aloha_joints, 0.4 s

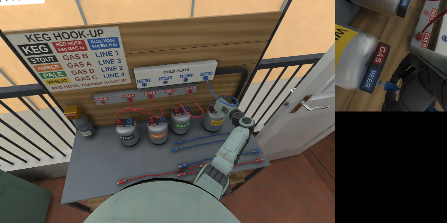R joints 45 31 59 73 -55 -157, 739 -405 235, 82 -46 -33, 50 86 3, 5, tips 22 38 129, 24 70 129, 8 54 76, -14 52 67. Torso joints 698. Base. Camera 106 -7 953, 63 -5 -78, -9 -100 0
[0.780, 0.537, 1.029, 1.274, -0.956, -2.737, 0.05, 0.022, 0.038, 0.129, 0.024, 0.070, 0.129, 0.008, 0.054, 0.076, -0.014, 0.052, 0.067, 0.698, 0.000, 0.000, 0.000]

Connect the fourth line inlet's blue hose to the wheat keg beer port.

[0.783, 0.545, 0.984, 1.305, -0.950, -2.775, 0.00, 0.024, 0.049, 0.123, 0.026, 0.061, 0.125, 0.008, 0.054, 0.076, -0.014, 0.052, 0.067, 0.698, 0.000, 0.000, 0.000]
